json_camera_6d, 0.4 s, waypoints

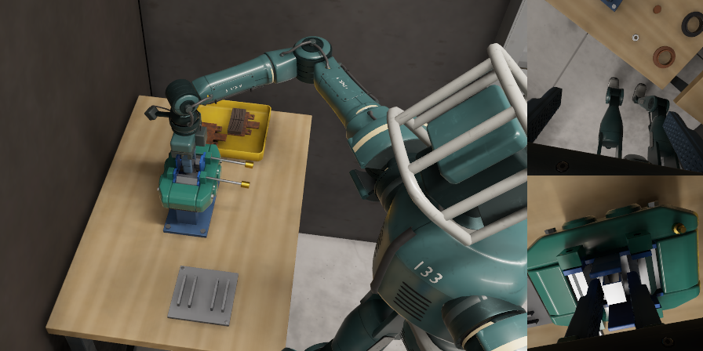R -177 -31 1453, -2 65 76, 14 -75 65, 27. L 19 383 884, -4 66 75, -28 -73 62, 110. Base. Camera 1243, 4 -66 -75
{"right": {"position": [-0.177, -0.031, 1.453], "rotation": [-0.990, -0.121, 0.079, 0.143, -0.747, 0.649], "gripper": 0.027}, "left": {"position": [0.019, 0.383, 0.884], "rotation": [-0.959, 0.189, -0.210, -0.280, -0.732, 0.621], "gripper": 0.110}, "base": [0.000, 0.000, 0.000]}

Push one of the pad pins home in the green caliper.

{"right": {"position": [-0.174, -0.047, 1.433], "rotation": [-0.990, -0.121, 0.073, 0.140, -0.753, 0.643], "gripper": 0.027}, "left": {"position": [0.019, 0.383, 0.883], "rotation": [-0.959, 0.189, -0.210, -0.280, -0.732, 0.621], "gripper": 0.110}, "base": [0.000, 0.000, 0.000]}
